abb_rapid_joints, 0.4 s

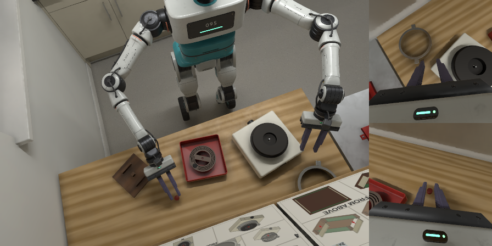R joints 72 50 -83 69 -110 25 15, 743 -336 53, 80 19 -58, 23 -97 -1, 26. L joints 94 36 -91 61 -89 63 2, 709 253 131, 45 -19 -87, -39 -92 0, 40. Torso joints 363. Base. Camera 887 -204 1181, -38 -1 -93, 24 97 -10
T_ROB_R: MoveAbsJ [71.7,50.0,-83.2,69.5,-110.4,24.8,14.7], vmax, fine, tool0;
T_ROB_R: g_MoveTo 25.6;
T_ROB_L: MoveAbsJ [93.6,36.3,-91.0,60.7,-88.9,62.9,1.6], vmax, fine, tool0;
T_ROB_L: g_MoveTo 40.2;
Set_torso [362.7];
Set_base [0.0,0.0,0.0];

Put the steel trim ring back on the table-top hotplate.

T_ROB_L: MoveAbsJ [81.3,44.0,-85.9,60.0,-86.9,41.0,-10.8], vmax, fine, tool0;
